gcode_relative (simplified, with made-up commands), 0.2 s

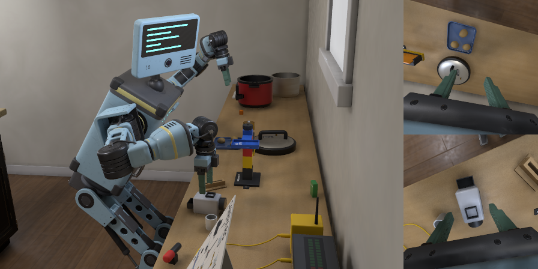R 408 -408 102, 0 0 -100, 13 99 0, 75. L 402 323 300, 21 -1 -98, -1 100 -1, 58. Base. Camera 655 -1819 792, -17 93 -33, 99 17 -3

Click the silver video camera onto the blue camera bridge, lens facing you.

T1 G91 G1 X0.3 Y0.4 Z-2.0
